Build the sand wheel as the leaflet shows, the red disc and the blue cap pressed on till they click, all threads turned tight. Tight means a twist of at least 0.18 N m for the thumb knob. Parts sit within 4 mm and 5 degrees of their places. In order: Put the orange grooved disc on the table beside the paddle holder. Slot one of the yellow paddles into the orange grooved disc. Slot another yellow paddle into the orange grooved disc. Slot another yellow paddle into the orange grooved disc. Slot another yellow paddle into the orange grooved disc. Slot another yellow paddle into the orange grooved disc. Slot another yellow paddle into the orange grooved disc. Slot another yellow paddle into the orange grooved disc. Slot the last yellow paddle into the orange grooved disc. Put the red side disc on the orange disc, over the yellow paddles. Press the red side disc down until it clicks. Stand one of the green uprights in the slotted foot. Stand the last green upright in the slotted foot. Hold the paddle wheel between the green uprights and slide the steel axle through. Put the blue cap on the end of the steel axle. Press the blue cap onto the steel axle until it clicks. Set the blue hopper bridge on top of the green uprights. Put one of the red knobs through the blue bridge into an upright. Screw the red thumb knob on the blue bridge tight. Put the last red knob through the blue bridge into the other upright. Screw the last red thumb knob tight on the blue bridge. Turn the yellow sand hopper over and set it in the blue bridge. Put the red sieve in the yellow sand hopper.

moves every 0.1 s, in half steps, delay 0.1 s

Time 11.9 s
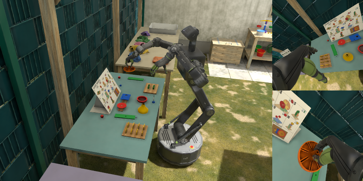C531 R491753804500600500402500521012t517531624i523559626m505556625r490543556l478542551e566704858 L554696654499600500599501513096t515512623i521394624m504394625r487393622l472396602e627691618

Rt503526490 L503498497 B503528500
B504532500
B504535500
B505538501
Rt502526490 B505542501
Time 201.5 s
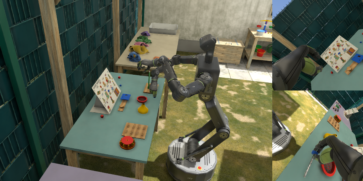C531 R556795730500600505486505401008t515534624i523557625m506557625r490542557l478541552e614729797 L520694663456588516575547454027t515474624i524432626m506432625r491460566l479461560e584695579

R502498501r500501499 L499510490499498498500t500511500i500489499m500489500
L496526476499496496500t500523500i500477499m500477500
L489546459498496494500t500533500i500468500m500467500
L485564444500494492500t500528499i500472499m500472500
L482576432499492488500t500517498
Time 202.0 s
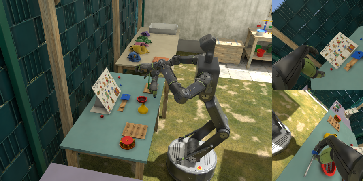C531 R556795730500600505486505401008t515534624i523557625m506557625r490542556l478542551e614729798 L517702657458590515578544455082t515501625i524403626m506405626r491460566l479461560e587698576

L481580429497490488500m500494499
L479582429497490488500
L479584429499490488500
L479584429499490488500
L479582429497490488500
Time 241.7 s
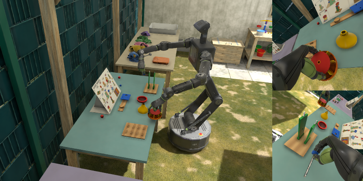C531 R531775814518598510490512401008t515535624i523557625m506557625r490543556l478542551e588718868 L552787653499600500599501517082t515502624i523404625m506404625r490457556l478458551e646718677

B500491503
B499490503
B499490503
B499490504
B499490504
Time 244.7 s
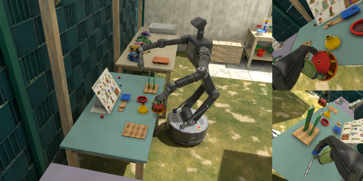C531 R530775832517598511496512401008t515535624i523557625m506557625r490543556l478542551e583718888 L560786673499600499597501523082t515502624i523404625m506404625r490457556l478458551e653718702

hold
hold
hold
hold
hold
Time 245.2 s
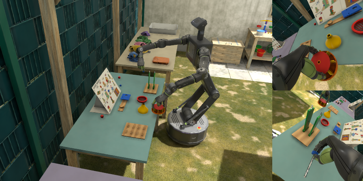C531 R530775831517598512496512401007t515534624i523557626m506557625r490543556l478542551e583718888 L561787672499600500597501523082t515502624i523404625m506404625r490457556l478458551e654718701

hold
hold
hold
hold
hold
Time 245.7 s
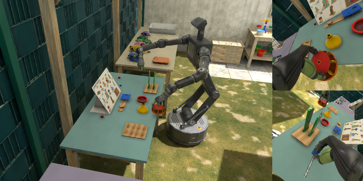C531 R530775830517598512496513401007t515534624i523557626m506557625r490543556l478542551e583718888 L561787671499600500597501523082t515502624i523404625m506404625r490457556l478458551e653718701

L502492506
R501498502495508497500 L498484515507500504500
R498500499490516492500 L491472527515500510500
R495504495484526486500 L480456549527498517500
R492506492478536481500 L471442570540496525500
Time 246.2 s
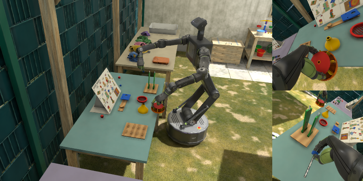C531 R529775830520598507491509401007t515534624i523557626m506557625r490543556l478542551e583719889 L559784674496600506597503524082t515502624i523404625m506404625r490457556l478458551e655718701

R489508490474544480500 L467434579545496527500
R489508489471546479500 L466430582547498529500
R491508488471546479500 L465428586550498530500
R491508488471548479500 L465430586550496530500
R491508488471548479500 L465432584550496530500
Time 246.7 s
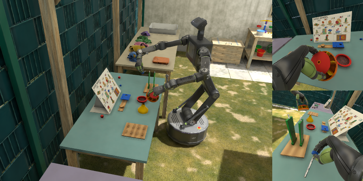C531 R526777825535589473453492412007t515534624i523557626m506557625r490543556l478542551e586727893 L549767696471585544594516530082t515502624i523404625m506404625r490457556l478458551e659719700

R493510488471546479500e518536530 L465434586548496531500e496524507
R493510488471546477500 L473440592543494530500
R493510488471548477500 L485448597537488529500
R494510487471548479500 L505462604528480528500
R494510487471546479500 L522470612519472526500
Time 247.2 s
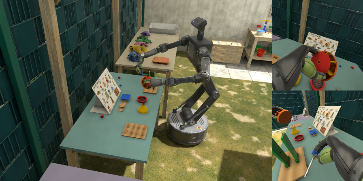C531 R523779820532569435418487445007t515534624i523557626m506557625r490543556l478542551e591738902 L540750721448549570585526545082t515502624i523404625m506404625r490457556l478458551e661725701

R494510487471546479500 L534474617513468525500e513508501
R496508485471548479500 L536478621509466525500e490520509
R494510485471546479500t501514495i498492497m500494498 L537478623509464525500e469550525
R494510485474540482500 L535484623510464522500e457586547
R497506488482530486500 L535482621508464523500e445610573
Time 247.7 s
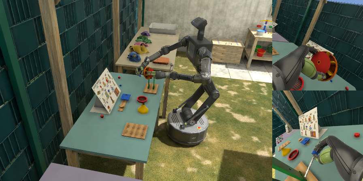C531 R520782814509543410401497488008t515534624i523557626m506557625r490543556l478542551e598747906 L547743752420526555560537571082t515502624i523404625m506404625r490457556l478458551e662732703

R498502492487522491500 L535482621508464523500
R499498498493512496500 L534482617508466523500
L531482608508468521500
L524486583505476517500
L515490554503486512500
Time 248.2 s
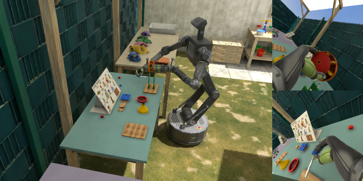C531 R519783812497533406400504505008t515534624i523557626m506557625r490543556l478542551e598747906 L555738782404505527526539588082t515502624i523404625m506404625r490457556l478458551e648761730

L509494525502494506500
L504496507501498502500
hold
hold
L502498499
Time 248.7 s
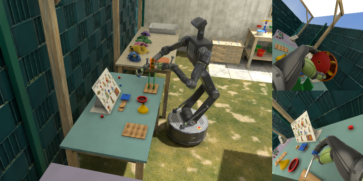C531 R519783812497533406400504505008t515534624i523557626m506557625r490543556l478542551e598747906 L557737789402499520518538591082t515502624i523404625m506404625r490457556l478458551e645766740

hold
L502500499
L501500498
hold
hold
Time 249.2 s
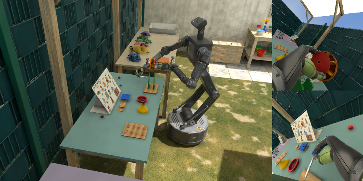C531 R519783812497533406400504505008t515534624i523557626m506557625r490543556l478542551e598747906 L557738789402499520518539590082t515502624i523404625m506404625r490457556l478458551e645766739

R502496499
hold
hold
hold
hold
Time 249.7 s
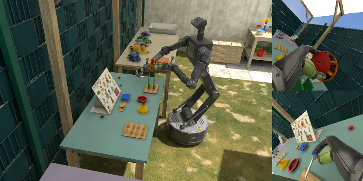C531 R518783812497533406400504505008t515534624i523557626m506557625r490543556l478542551e598747906 L557738789402499520518538591082t515502624i523404625m506404625r490457556l478458551e645766739

hold
hold
hold
hold
hold
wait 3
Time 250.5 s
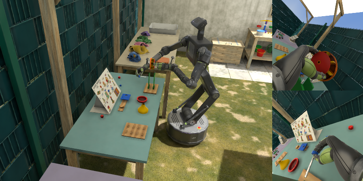C531 R518783812497533406400504505008t515534624i523557626m506557625r490543556l478542551e598747906 L557738789402499520518538591082t515502624i523404625m506404625r490457556l478458551e645766739

hold
hold
L504502499501500504500
L506508498502502508500
L506514498502502508500
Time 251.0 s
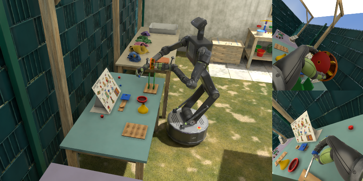C531 R518783812497533406400504505008t515534624i523557626m506557625r490543556l478542551e598747906 L557738789402497520518538591082t515502624i523404625m506404625r490457556l478458551e645766739

L505516497502502508500e504498493
L504514499
L502508499
L502504499
hold
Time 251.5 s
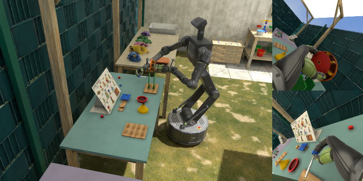C531 R518783812497533406400504505008t515534624i523557626m506557625r490543556l478542551e598747906 L557742789403493521517538591082t515502624i523404625m506404625r490457556l478458551e647766738

hold
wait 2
L502500501
L502504501
L500510500
L500514500499500498500
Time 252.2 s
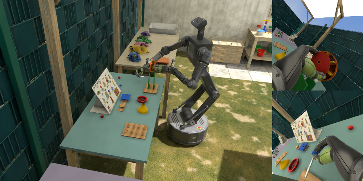C531 R518783812497533406400504505008t515534624i523557626m506557625r490543556l478542551e598747906 L557743789403493521517538591082t515502624i523404625m506404625r490457556l478458551e647767738

L502518501
L502520501
L502516499
L502510499
L502504501
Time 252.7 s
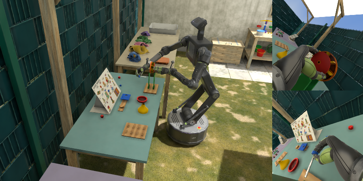C531 R518783812497533406400504505008t515534624i523557626m506557625r490543556l478542551e598747906 L557748789402494521518538591082t515502624i523404625m506404625r490457556l478458551e649768739

hold
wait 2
L502498499
L500500500501500502500t504457496i499527500
L500506500
L500510500
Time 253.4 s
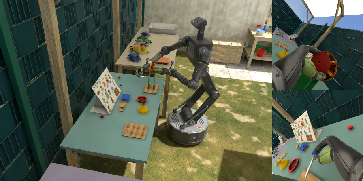C531 R518783812497533406400504505008t515534624i523557626m506557625r490543556l478542551e598747906 L557749789402494521518538591082t515502624i523404625m506404625r490457556l478458551e649768739

L502512499
L502512499
L502510501
L502504501
L502500499
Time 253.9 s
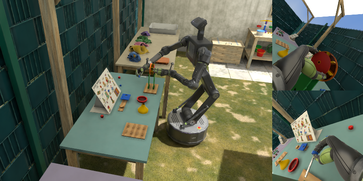C531 R518783812497533406400504505008t515534624i523557626m506557625r490543556l478542551e598747906 L557753789403494521518538591082t515502624i524405626m506405625r490457556l478458551e649768740

hold
L502498499
Rt501513496m500493497
hold
L502502499
L502508499
L504520501501500502500e499500502
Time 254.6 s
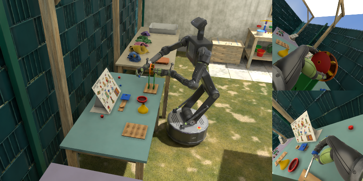C531 R518783812497533406400504505008t515534624i522557626m507557625r490543556l478542551e598747906 L557754789403494521517538591082t515502624i524405626m506405625r490457556l478458551e650769740

L504532501e499502504
R503498495 L502544499e503506510
R505496488 L502554499e506510513
R504494478500502500500 L502560499e504510515
R505494472499504498500 L502562499e503510518
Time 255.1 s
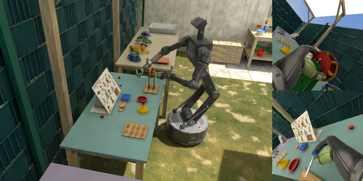C531 R519783811497533406400504505008t515534624i522557625m507557625r490543556l478542551e598746906 L557764789403493521517538591082t515502624i524405626m506405625r490457556l478458551e651770741

R506496469499504498500 L502560499t502456496e501510520
R508496467500504500500 L504556499e501510520
R511496470500504500500 L504548501e501508518
R512496476 L502538501e498506517
R514496482 L502524499e497504511
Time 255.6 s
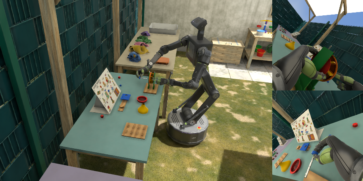C531 R520782803494533406401505509008t515534624i522557625m507557625r490543556l478542551e593741901 L557781789403493522517538591082t514502624i524405626m506405625r490457556l478458551e652772746

R513496488 L502512499
R511496493 L502504501
R509498495 L502500501
R505498497
R504496499
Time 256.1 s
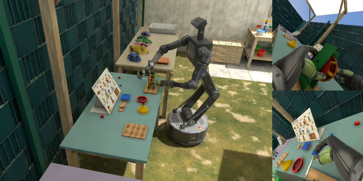C531 R522782800493533406401505509008t515534624i522557625m507557625r490543556l478542551e592739900 L557785789403493522517538591082t514502624i524405626m506405625r490457556l478458551e651773748

hold
hold
R502498501500502500500 L502496499
R505498503 L502494499
R509496502 Lt504456496i498526500
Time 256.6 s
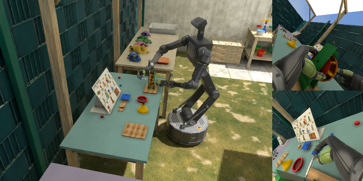C531 R523782800493533406401506509008t515534624i522557625m507557625r490543556l478542551e592739900 L557785789403493522517538591082t514502624i524405626m506405625r490457556l478458551e651773748

R511496501
R512496499
R510496499
R510496497
R508498498499500498500
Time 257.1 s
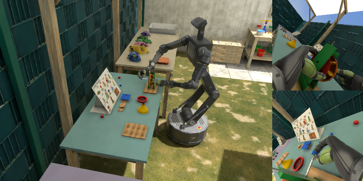C531 R525782800493533406401506510008t515534624i522557625m507557625r490543556l478542551e591738901 L557785789403493522517538591082t515503624i523405626m506405625r490457556l478458551e652773748

Rt502514495i500493497
hold
hold
hold
hold
